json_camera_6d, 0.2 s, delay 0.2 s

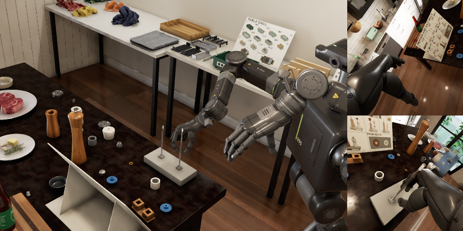R 31 139 1570, -16 93 34, -97 -21 9, 24, tips 15 27 124, 24 66 125, 6 66 125, -10 41 66, -22 39 60. L 194 88 966, -7 85 52, 99 -2 16, 96, tips 15 12 123, 21 -106 124, 4 -106 125, -13 -107 122, -28 -104 102. Base. Camera 1056, 7 -85 -52
{"right": {"position": [0.031, 0.139, 1.570], "rotation": [-0.157, 0.315, -0.936, -0.974, -0.207, 0.094], "gripper": 0.024, "thumb": [0.015, 0.027, 0.124], "index": [0.024, 0.066, 0.125], "middle": [0.006, 0.066, 0.125], "ring": [-0.010, 0.041, 0.066], "little": [-0.022, 0.039, 0.060]}, "left": {"position": [0.194, 0.088, 0.966], "rotation": [-0.145, -0.524, 0.839, 0.987, -0.020, 0.158], "gripper": 0.096, "thumb": [0.015, 0.012, 0.123], "index": [0.021, -0.106, 0.124], "middle": [0.004, -0.106, 0.125], "ring": [-0.013, -0.107, 0.122], "little": [-0.028, -0.104, 0.102]}, "base": [0.000, 0.000, 0.000]}

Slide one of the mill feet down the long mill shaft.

{"right": {"position": [0.056, 0.119, 1.605], "rotation": [-0.156, 0.315, -0.936, -0.974, -0.207, 0.093], "gripper": 0.024, "thumb": [0.015, 0.027, 0.124], "index": [0.024, 0.066, 0.125], "middle": [0.006, 0.067, 0.125], "ring": [-0.010, 0.041, 0.066], "little": [-0.021, 0.039, 0.060]}, "left": {"position": [0.194, 0.088, 0.967], "rotation": [-0.145, -0.524, 0.839, 0.987, -0.021, 0.158], "gripper": 0.096, "thumb": [0.015, 0.012, 0.123], "index": [0.021, -0.106, 0.124], "middle": [0.004, -0.106, 0.125], "ring": [-0.013, -0.107, 0.122], "little": [-0.028, -0.104, 0.102]}, "base": [0.000, 0.000, 0.000]}
